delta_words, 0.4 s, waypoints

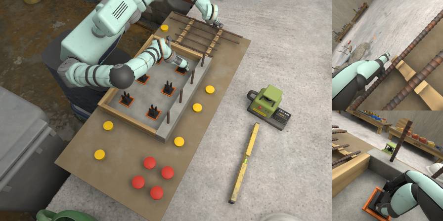R 86 981 782, 14 93 34, 87 5 -50, 22, tips 12 20 104, 18 54 105, 3 55 105. L 270 1008 1068, -5 100 -9, -48 -10 -87, 0, tips 54 -80 67, 20 -67 88, 4 -71 93. Base. Camera 1217, 0 88 47, 100 0 0

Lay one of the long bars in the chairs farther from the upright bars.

R right 0 close 15t502519495i499487496m501494498 L left 5 down 3 near 9 tipaway 0t499499499i500500500m500500501 B500500500
